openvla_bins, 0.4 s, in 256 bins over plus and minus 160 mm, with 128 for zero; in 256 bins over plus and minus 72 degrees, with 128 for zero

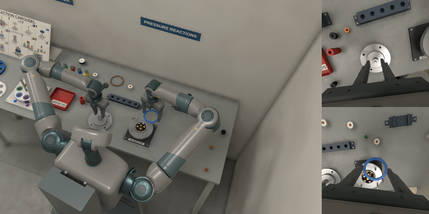R -53 48 1765, -6 56 83, 82 50 -27, 93. L -366 43 1813, -6 56 83, 90 40 -20, 40. Base. Camera 1623, 6 -56 -83

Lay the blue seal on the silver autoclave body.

94 149 120 128 128 128 169 128 128 128 128 128 128 79 128 128 128
